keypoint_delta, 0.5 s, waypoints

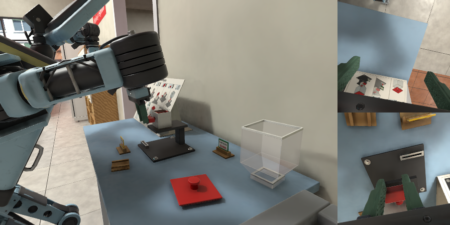R -104 195 713, 15 99 7, -46 0 89, 28. L -386 23 1043, 0 100 0, -45 0 89, 110. Base. Camera 338, -1 24 97, 100 4 0

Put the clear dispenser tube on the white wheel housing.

R495481497503501495497501505 L500500500
